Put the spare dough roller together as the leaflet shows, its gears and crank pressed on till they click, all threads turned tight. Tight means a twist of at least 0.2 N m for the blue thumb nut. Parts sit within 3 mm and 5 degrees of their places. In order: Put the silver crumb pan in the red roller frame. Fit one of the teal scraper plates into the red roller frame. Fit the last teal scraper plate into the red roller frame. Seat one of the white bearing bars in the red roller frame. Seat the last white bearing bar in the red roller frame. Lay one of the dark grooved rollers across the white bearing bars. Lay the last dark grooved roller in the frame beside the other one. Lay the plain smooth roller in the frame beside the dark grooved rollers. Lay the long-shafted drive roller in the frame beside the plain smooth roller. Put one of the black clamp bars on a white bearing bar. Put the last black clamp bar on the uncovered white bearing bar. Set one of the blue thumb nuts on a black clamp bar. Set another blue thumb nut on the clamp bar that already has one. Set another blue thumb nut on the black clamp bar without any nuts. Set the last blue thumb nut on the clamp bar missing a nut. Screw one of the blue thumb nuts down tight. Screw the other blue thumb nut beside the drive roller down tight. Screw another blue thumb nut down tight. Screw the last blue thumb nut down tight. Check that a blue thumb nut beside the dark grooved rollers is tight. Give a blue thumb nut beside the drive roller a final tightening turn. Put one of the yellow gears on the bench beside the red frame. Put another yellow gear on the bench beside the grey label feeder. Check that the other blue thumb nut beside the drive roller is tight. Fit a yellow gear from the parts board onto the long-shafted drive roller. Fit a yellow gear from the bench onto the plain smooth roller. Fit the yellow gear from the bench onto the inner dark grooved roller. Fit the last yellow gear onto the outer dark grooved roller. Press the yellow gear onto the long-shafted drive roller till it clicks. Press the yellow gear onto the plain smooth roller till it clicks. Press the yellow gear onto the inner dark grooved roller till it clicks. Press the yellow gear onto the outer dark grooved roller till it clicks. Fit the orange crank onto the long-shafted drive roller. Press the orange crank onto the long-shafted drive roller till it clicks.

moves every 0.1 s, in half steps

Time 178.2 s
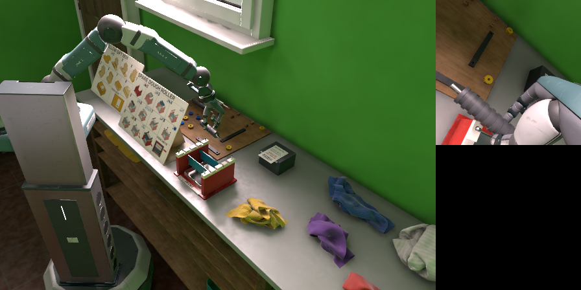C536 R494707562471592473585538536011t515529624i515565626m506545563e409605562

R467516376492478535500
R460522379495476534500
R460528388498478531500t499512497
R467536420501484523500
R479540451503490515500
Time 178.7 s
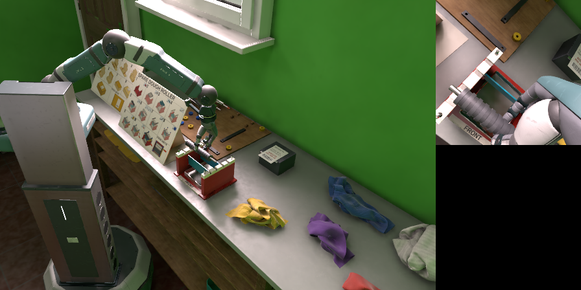C536 R484713533454581463564559549011t514529624i515566626m506545563e415613549

R488528480501494507500
hold
hold
hold
Rt502511497
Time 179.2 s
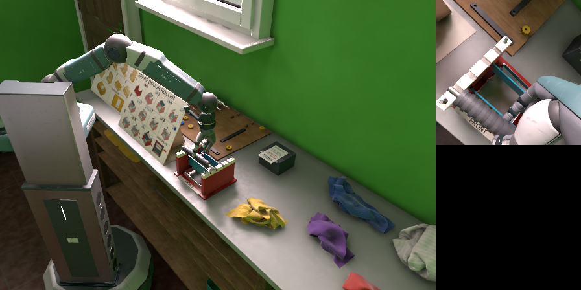C536 R483717530452579462561561551011t514529624i515566626m506545563e416615548

hold
R500502500500504500500
R503506499501508503500
R504510497501510503500
R503514499
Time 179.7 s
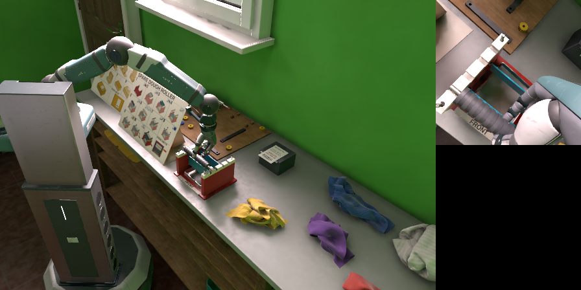C536 R483719530449579465563562548011t514529624i515566626m506545563e417617547

R499510502
R498504503
R498500503
R496500503
R496502503
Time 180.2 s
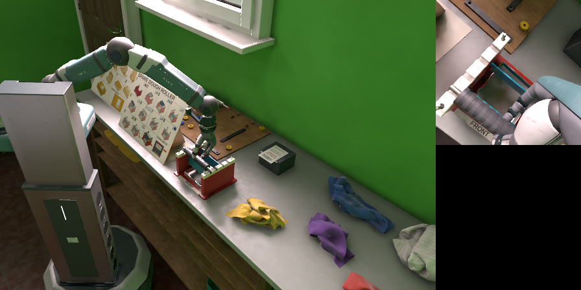C536 R483720530449579465563562548011t514529624i515566626m506545563e417618547

R499506502
R500510500
R501512498
R501510498
hold
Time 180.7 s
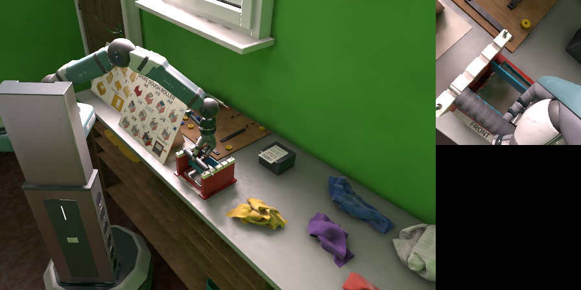C536 R483723530449579465563562548011t514529624i515566626m506545563e418619547

hold
hold
R501500498
R502500497
hold
hold
R500500500
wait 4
R499488502
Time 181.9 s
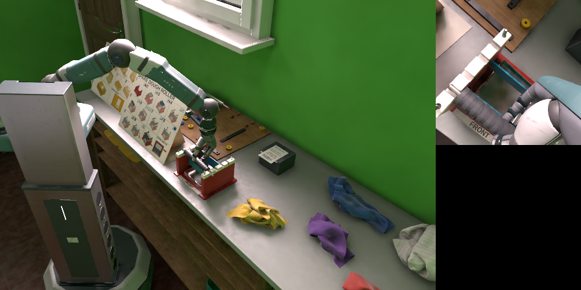C536 R483723530449579465563562548011t514529624i515565626m506545563e418619547

R499478502
R499472502
R497476501
R500484500
hold
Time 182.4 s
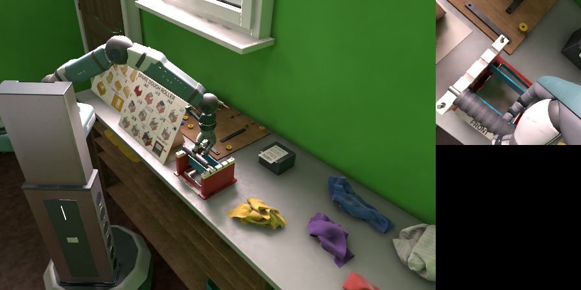C536 R483718530450579465563561548011t514529624i515565626m506545563e417617547

R500498500
hold
hold
R501498498501498503500
R502500497500496504500
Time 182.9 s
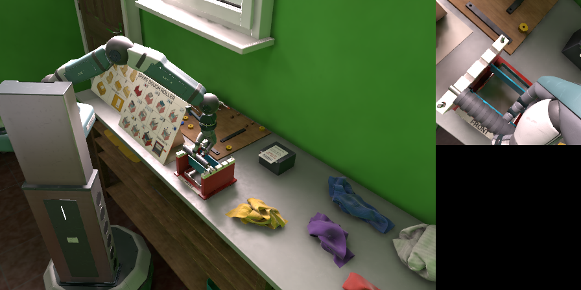C536 R483718530449578465562562548011t514529624i515565626m506545563e417617547

R502506497501496503500
R500512500
R496510503
hold
R498500503
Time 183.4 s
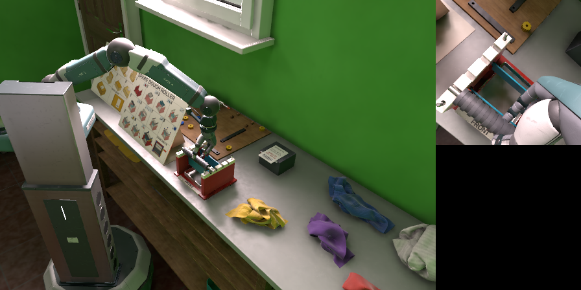C536 R483720530449578464561562549011t514529624i515565626m506545563e418618547

R497500505
R498504503
R500508500
R501510498
R501512498
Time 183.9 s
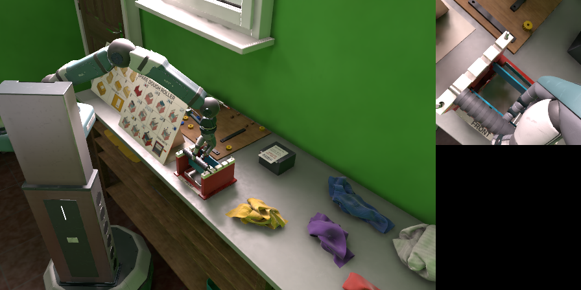C536 R483722530449578464561562549011t514529624i515565626m506545563e418619547

hold
hold
R500498500
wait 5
Rt501506499i501493499
Rt501500500i500499500
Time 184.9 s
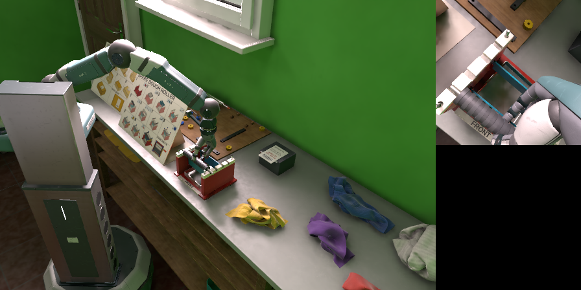C536 R483723530449578464561562549012t515529624i515566626m506545563e419620547

Rt500498500i500502500
Rt500496500i500504500
R497500501t499494500
Rt500496500i500503500
Rm500499504
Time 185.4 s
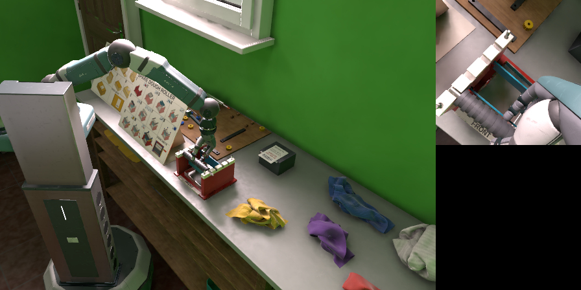C536 R482723530449578464561562549019t514524624i515571626m506545563e418620547

Ri500500499m500499507
Rm500499507
Rm500500505
Rm500500504
Rm500500502
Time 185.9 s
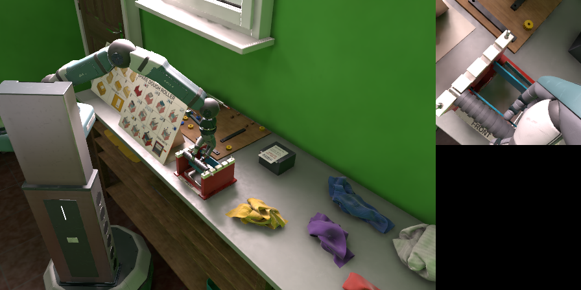C536 R482723530449578464561562549019t515523624i515571625m506543572e418620547

Rm500500502
Rm500501502
hold
R505488503t500499500
R511468509500498500500
R521456528498500495500
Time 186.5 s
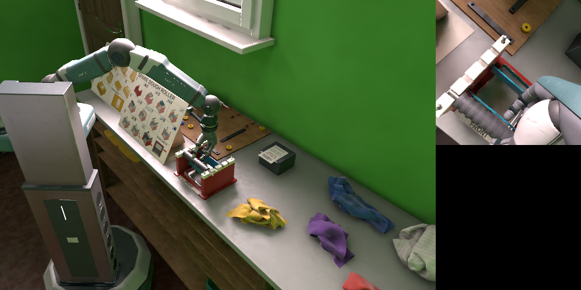C536 R484720531449578464561562549020t515523624i515571625m506544574e418619548

R529458558497508485500
R535472589498516476500
R535486609500522468500
R532494619504524465500
R527496623507522463500
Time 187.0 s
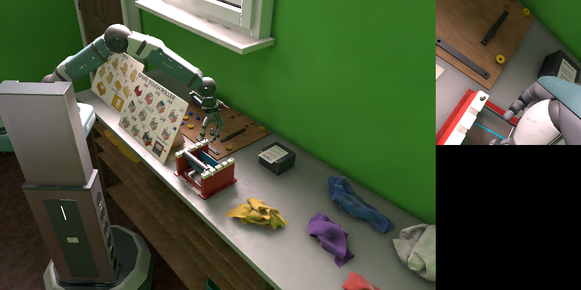C536 R493714557465589471581545538020t515523624i515571625m506544574e414611558

R522498627511520465500
R517500629514518467500
R514502630517514470500
R511504630516508475500
R507508630515502481500
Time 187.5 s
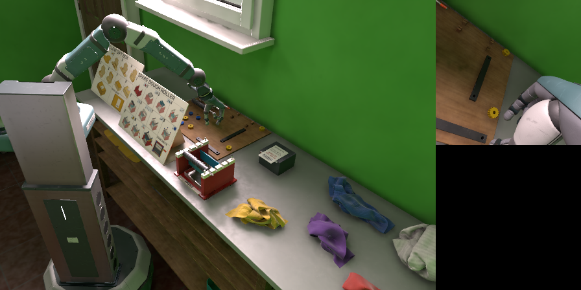C536 R498714589486598486593518531020t515523624i515571625m506544574e409606571

R504512631515498486500
R502514632513494489500
R497514631509490492500
R493516631507486495500
R490516632506484494500
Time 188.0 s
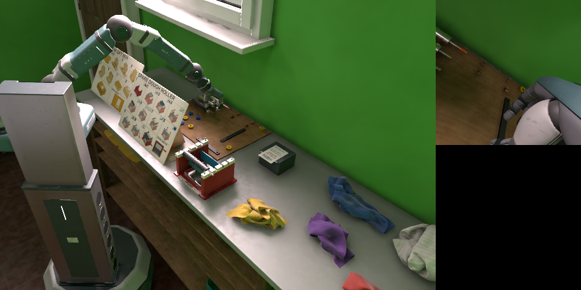C536 R499718619494600493592508539020t515523624i515571625m506544574e410610584

R485518632505484496500
R480518629506484497500
R474518628505484498500
R469516627505484498500
R463520626505484498500
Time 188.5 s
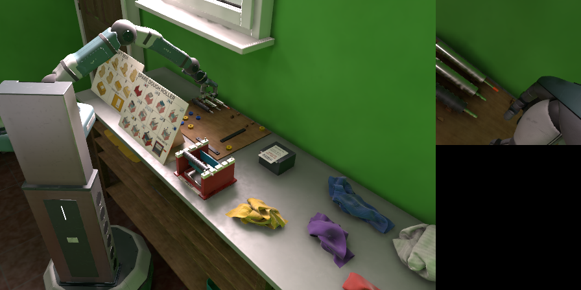C536 R493723655497600497585504553020t515523624i515571625m506544574e410619599

R460524624506484497500
R458536616506486497500
R458548607505486498500
R465558583503490499500
R476560551503494499500
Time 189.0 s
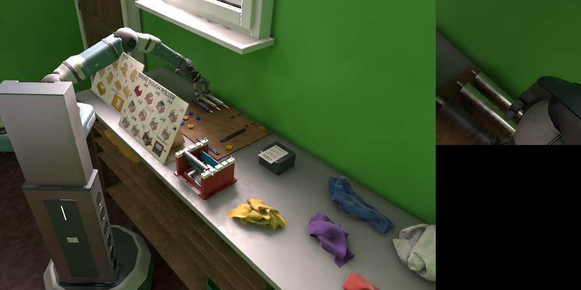C536 R484734681498600500578501562020t515523624i515571625m506544574e408631612

R488546521
R496522507
hold
hold
hold
R500518500
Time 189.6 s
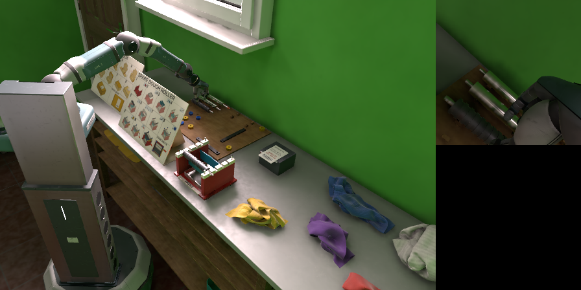C536 R483739683499600501578500563020t515523624i515571625m506544574e408636614

R502536501498498499500
R502546501
R502538501501500498500
R501522498
R501508498
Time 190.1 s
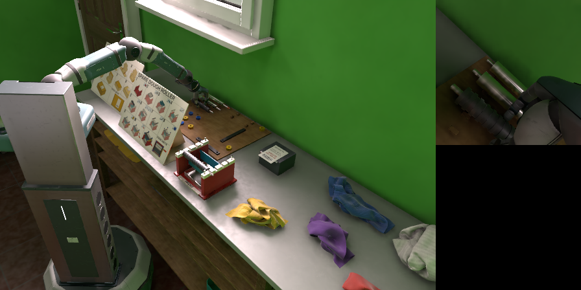C536 R483747683499600501577500563020t515523624i515571625m506544574e409642615

hold
hold
Rt500505500i500496500
hold
Rt500505500i500496500
Rt500505500i500495500
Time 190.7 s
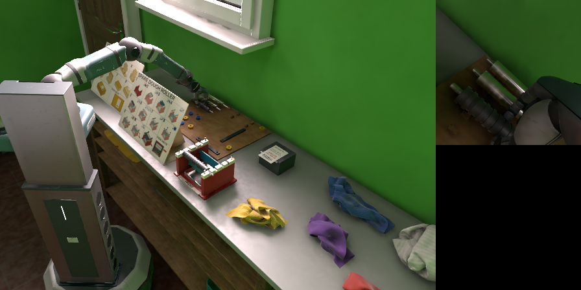C536 R483748683499600501577500563014t515527624i515568625m506544574e409643615

Rt500505500
Rt500502500i500499500
Rt501506498i501495498m500500499
Rt501510497i502490497m500500497
R500496500t501511497i502489497
R500472500t501511497i501489497m500500497
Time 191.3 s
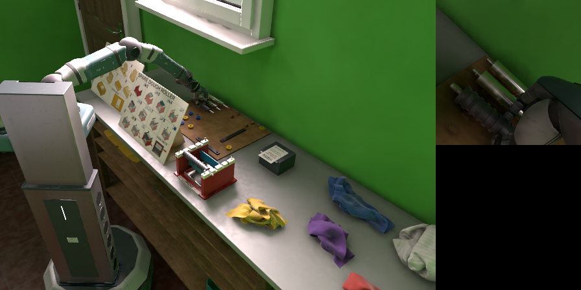C536 R483747683499600501577500563011t515529624i516566625m506544572e409642615

R500444500i501489497m500500497
R504412489m500500497
R511394472497504501500t501511497m500500497
R525398443497508501500
R535418414496512503500m500500497
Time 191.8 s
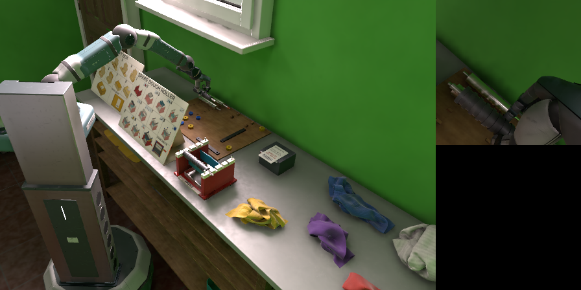C536 R486727677499600501579500561011t515529624i515566625m506544568e407627610

R540442392495514502500
R541456383495514502500
R537466376495516502500m500500497
R534470375495516502500
R530472370494516503500
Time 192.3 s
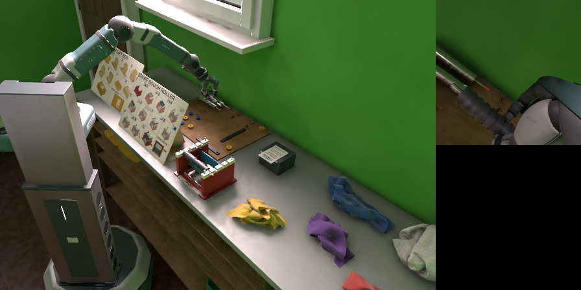C536 R496715644498600497587504549011t515529624i515566625m506544563e408614596

R524472369495516504500
R518472370496518503500
R514474370496516503500
R508476367493514505500
R507478366492512507500
